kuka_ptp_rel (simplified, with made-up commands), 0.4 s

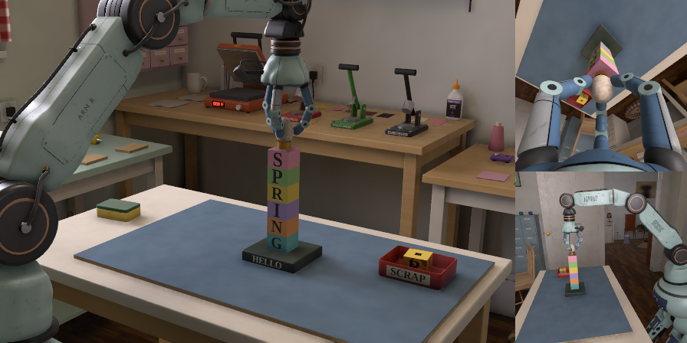R joints 14 29 56 2 87 -23, 561 -138 291, 0 0 -100, 99 14 0, 31, tips 0 -23 146, 21 12 146, -20 12 146. Torso joints 266. Base. Camera -663 -801 586, 83 49 -27, 51 -86 1

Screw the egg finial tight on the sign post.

PTP_REL {A1 -0.04, A2 0.15, A3 -0.25, A4 -0.03, A5 0.25, A6 47.98}
GRIP(16.6)
